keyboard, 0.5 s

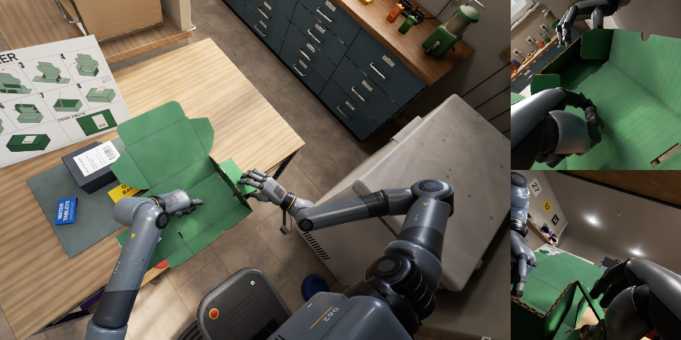R 123 784 295, -75 58 31, -45 -80 41, 36, tips 18 26 123, 27 80 124, 6 78 124, -15 74 121. L -81 839 217, 6 100 5, -79 8 -61, 0, tips 35 -77 94, 30 -110 121, 6 -40 64, -13 -38 59. Base. Camera 1645, 18 89 41, 98 -20 0

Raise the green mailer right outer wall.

R> a4 r11 s2 i1 e5 j6 z12 thumb 0 -11 1 index 0 3 0 middle 0 2 0 ring -1 6 0
